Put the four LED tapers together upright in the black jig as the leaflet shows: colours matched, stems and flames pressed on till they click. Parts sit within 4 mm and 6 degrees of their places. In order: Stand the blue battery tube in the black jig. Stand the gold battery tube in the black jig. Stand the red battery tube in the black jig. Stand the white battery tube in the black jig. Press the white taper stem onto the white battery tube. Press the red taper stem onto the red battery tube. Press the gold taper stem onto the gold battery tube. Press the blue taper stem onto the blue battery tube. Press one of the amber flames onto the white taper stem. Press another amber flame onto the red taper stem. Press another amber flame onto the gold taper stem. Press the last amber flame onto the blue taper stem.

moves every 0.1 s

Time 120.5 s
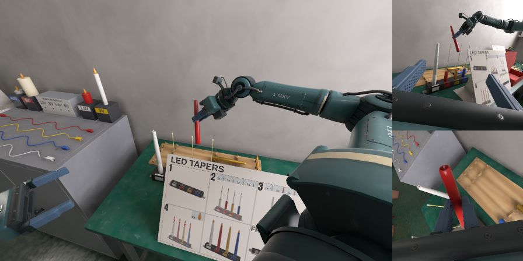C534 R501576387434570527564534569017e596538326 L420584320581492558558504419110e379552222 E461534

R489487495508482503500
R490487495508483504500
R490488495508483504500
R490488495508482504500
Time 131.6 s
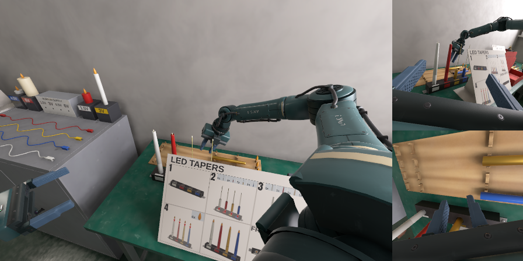C534 R514621393465593511592536487034e580538338 L420584320581492558558504419110e379552222 E461534

R511508503490522500500
R512509502490522501500
R512508502490522501500
R512508503489522501500
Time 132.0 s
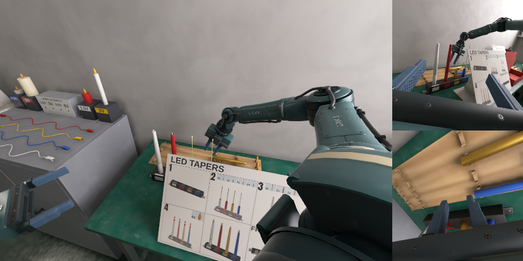C534 R519625394467594508582532453034e580539338 L420584320581492558558504419110e379552222 E461534

R510507503490522502500
R510508503490522503500
R510507503490522503500
R510507503490522504500
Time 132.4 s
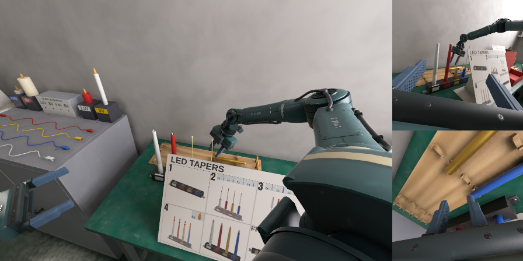C534 R523628395466594505561526425034e580540338 L420584320581492558558504419110e379552222 E461534

R509507503490521505500
R509506504491522505500
R508506505491522506500
R508505505492522507500
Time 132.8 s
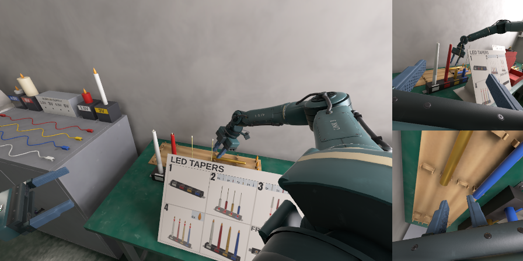C534 R527630397460592504532518407034e580542338 L420584320581492558558504419110e379552222 E461534

R508506505492521507500
R508505505493521507500
R508505506493522508500
R509505507493521509500
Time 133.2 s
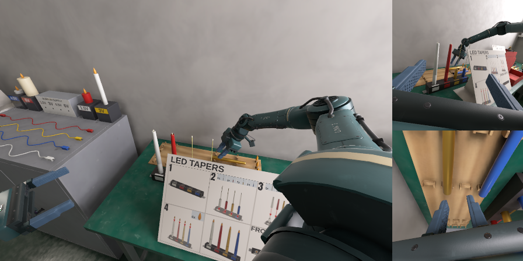C534 R530632399453588507504510401034e583544336 L420584320581492558558504419110e379552222 E461534

R510505508494519508500
R510504507495516507500
R508501506497511505500
R506500505498507503500
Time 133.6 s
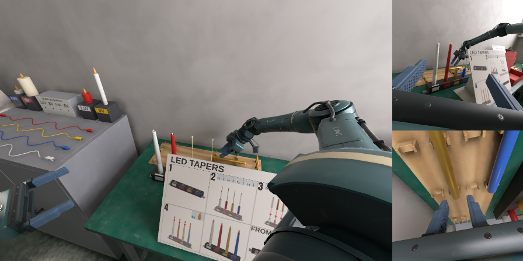C534 R534634402446583514476501403034e584546335 L420584320581492558558504419110e379552222 E461534

R503500503
hold
R500500500
hold
hold
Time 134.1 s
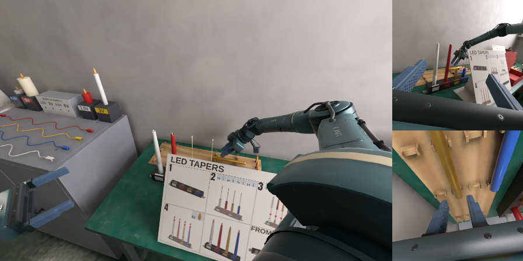C534 R535634403445582515473500404034e584546335 L420584320581492558558504419110e379552222 E461534

R500503500
R500508500
R500514500
R500519500
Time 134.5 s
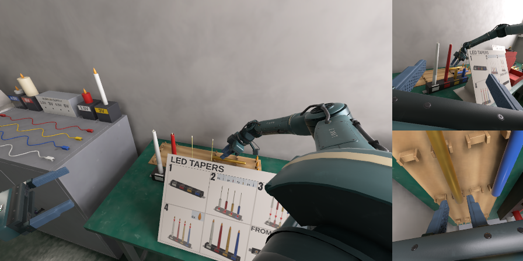C534 R535638403445582515473500404034e583548336 L420584320581492558558504419110e379552222 E461534

R500521500
R500521500
R500516500
R500510500
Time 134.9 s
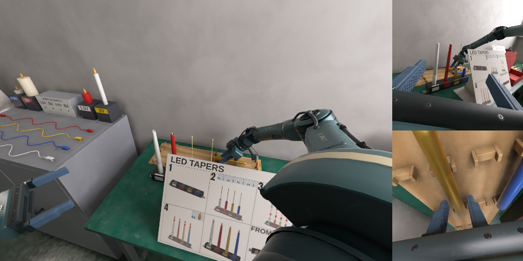C534 R535646403445582515473500404034e579553337 L420584320581492558558504419110e379552222 E461534

R501505500
hold
hold
R499499500500500500466
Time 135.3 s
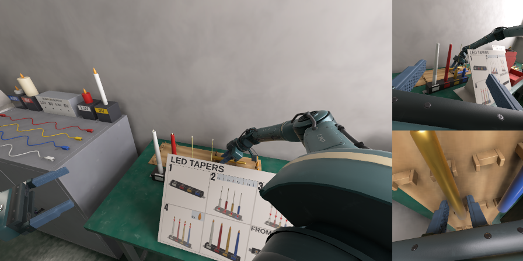C534 R535647403445582515473500404034e578554337 L420584320581492558558504419110e379552222 E461534

hold
R500500500
hold
hold
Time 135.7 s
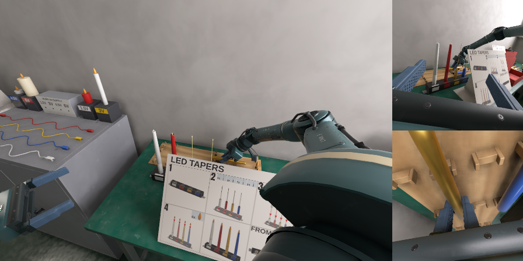C534 R535647403445582515473500404017e578554337 L420584320581492558558504419110e379552222 E461534

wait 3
R500495500
R500489500
R499482499
R499478497501497499500e510483497
